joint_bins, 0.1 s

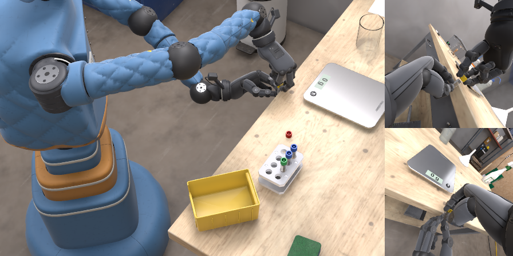R joints 106 8 -114 58 73 -90 107, 677 -166 25, -5 -5 -100, 54 -84 2, 5, tips 17 37 123, 24 54 124, 6 62 125, -14 43 56. L joints 60 -13 -88 49 135 60 19, 663 -160 -19, 71 -71 0, -71 -71 0, 0, tips 17 -39 122, 24 -52 123, 6 -54 124, -13 -41 58. Torso joints 306. Camera 314 -1375 1409, 5 62 -78, 98 -17 -7

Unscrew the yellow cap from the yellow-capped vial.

128 128 128 128 128 128 128 0 128 128 128 128 128 128 128 128 128 128 128 128 128 130 128 131 128 129 127 0 128 127 128 127 129 128 128 128 128 128 128 128 128
